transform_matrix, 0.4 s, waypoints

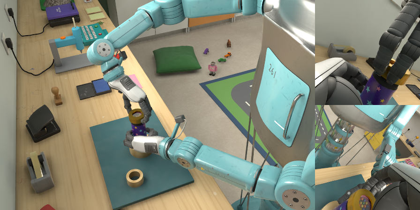R 491 -168 933, 0 -1 -100, -64 77 -1, 47, tips 15 15 124, 24 77 125, 7 78 125. L 492 -162 860, 8 -92 -38, -100 -9 0, 40, tips 15 -18 124, 21 -74 125, 4 -74 125. Base. Camera 523 552 1536, -11 -77 -62, -98 18 -6
right matrix: -0.769 -0.639 0.000 0.491 -0.639 0.769 -0.008 -0.168 0.006 -0.006 -1.000 0.933; gripper: 0.047; thumb: 0.015 0.015 0.124; index: 0.024 0.077 0.125; middle: 0.007 0.078 0.125
left matrix: 0.029 -0.996 0.081 0.492 -0.376 -0.086 -0.923 -0.162 0.926 -0.003 -0.377 0.860; gripper: 0.040; thumb: 0.015 -0.018 0.124; index: 0.021 -0.074 0.125; middle: 0.004 -0.074 0.125
base: 0.000 0.000 0.000

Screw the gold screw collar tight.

right matrix: -0.986 0.167 -0.007 0.492 0.167 0.986 -0.002 -0.169 0.006 -0.003 -1.000 0.934; gripper: 0.033; thumb: 0.016 0.032 0.121; index: 0.023 0.068 0.124; middle: 0.006 0.069 0.123
left matrix: 0.030 -0.996 0.082 0.492 -0.376 -0.087 -0.923 -0.162 0.926 -0.003 -0.377 0.860; gripper: 0.025; thumb: 0.016 -0.036 0.121; index: 0.020 -0.061 0.122; middle: 0.004 -0.067 0.123
